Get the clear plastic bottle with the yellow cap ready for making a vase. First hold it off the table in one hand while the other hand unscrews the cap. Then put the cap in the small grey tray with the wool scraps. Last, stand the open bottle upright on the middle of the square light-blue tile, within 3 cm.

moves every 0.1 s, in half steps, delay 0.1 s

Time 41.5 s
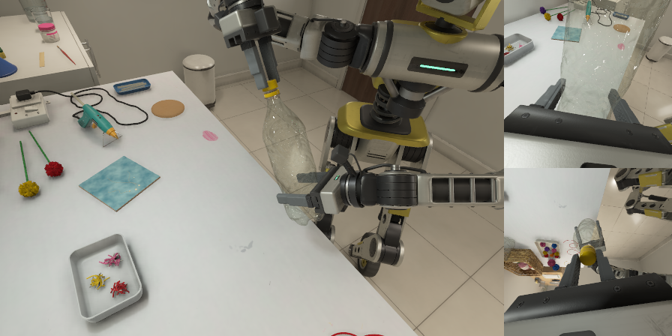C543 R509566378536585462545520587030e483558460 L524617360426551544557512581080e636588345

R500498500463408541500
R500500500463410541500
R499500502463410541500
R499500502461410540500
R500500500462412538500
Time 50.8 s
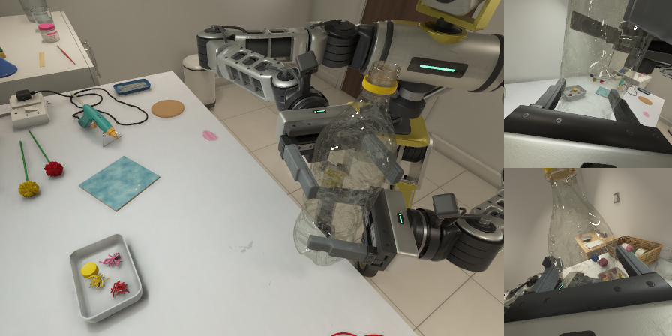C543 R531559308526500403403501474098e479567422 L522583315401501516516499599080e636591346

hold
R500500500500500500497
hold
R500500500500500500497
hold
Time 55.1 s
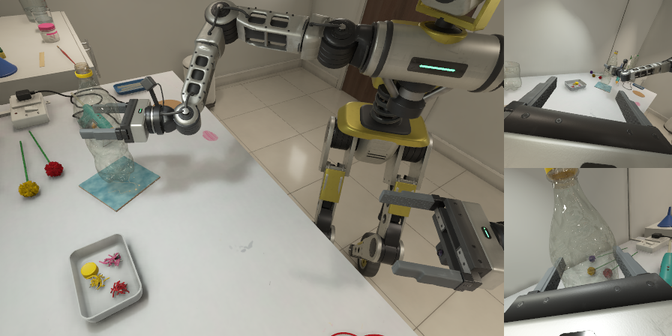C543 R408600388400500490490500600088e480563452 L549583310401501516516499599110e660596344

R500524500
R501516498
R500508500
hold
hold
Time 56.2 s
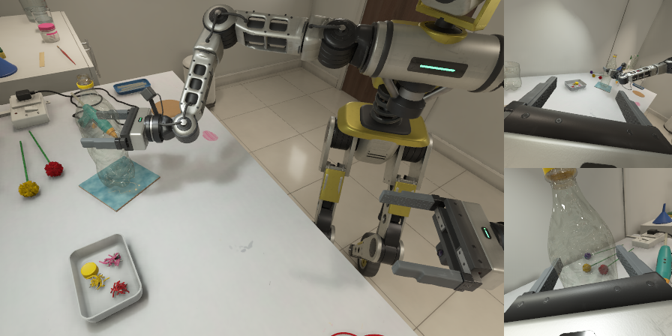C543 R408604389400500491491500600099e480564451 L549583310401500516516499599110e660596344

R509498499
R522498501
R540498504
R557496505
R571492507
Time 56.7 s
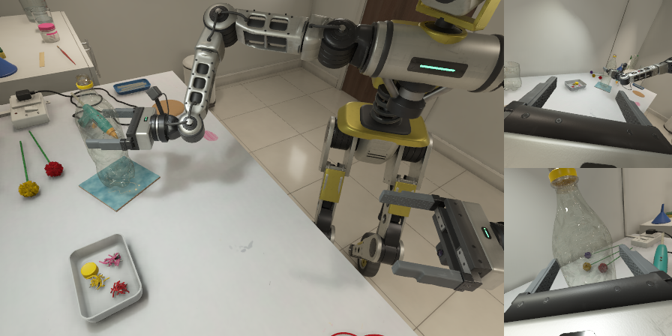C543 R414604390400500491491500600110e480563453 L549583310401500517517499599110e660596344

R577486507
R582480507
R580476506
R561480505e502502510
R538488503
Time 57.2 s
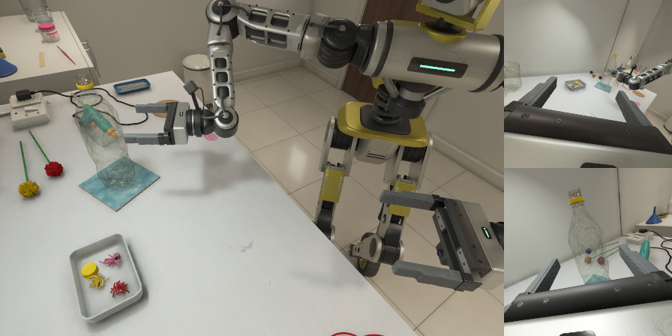C543 R435599391400500491491500600110e482561457 L550583310401500517517499599110e660597344

R516494503
R506498501
hold
hold
hold
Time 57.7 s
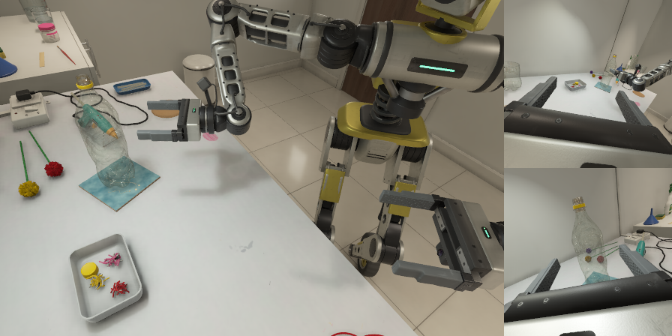C543 R439598392400500491491500600110e482561457 L549583310401500517517499599110e660597344

hold
hold
hold
hold
hold
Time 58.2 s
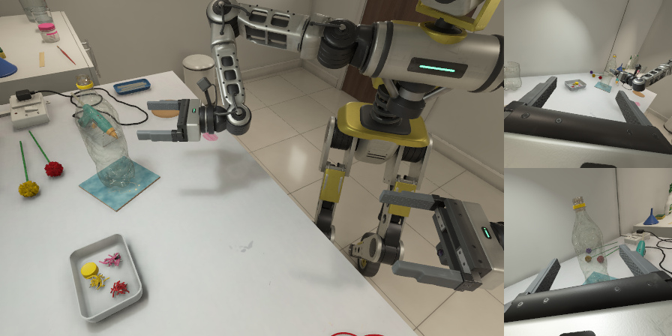C543 R439598392400500491491500600110e482561457 L549583310401500516516499599110e660597344

hold
hold
hold
hold
hold
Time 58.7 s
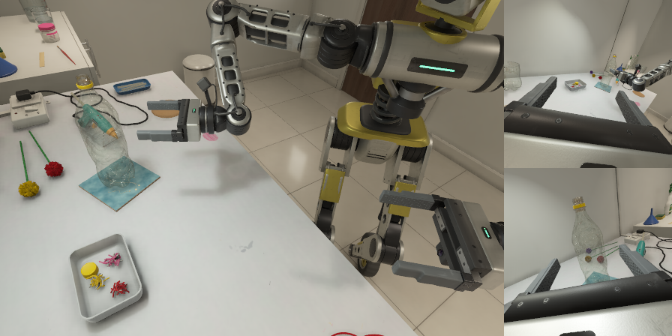C543 R439598392400500491491500600110e482561457 L549583310401501516516499599110e660597344

done
